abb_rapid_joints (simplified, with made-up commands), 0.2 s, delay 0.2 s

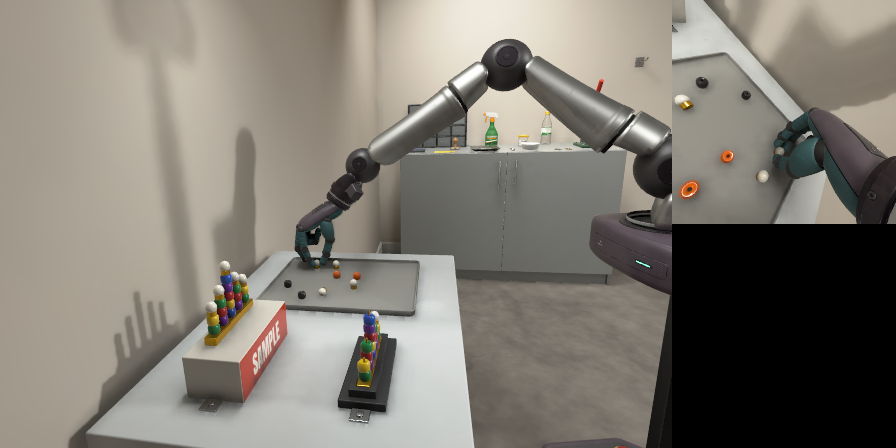R joints 34 56 22 71 -6 21 -23, 706 -195 24, 0 0 -100, 100 0 0, 10, tips 15 32 125, 24 56 126, 6 58 125, -10 40 66, -22 39 59. Torso joints 634. Base. Camera 691 768 365, -3 -96 -26, -100 5 -5
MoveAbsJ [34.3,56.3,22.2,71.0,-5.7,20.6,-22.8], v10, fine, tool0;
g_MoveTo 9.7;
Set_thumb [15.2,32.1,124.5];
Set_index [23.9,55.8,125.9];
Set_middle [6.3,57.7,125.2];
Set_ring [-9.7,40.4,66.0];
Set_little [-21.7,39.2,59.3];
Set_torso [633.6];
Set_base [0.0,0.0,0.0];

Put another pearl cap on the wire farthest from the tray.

MoveAbsJ [33.4,54.1,21.6,72.4,-5.4,20.9,-21.5], v60, fine, tool0;
g_MoveTo 0.0;
Set_thumb [15.3,39.6,122.6];
Set_index [22.8,54.3,124.9];
Set_middle [6.3,54.4,123.7];
Set_ring [-9.6,40.4,62.1];
Set_little [-20.7,39.2,56.3];
Set_base [0.0,0.1,0.0];
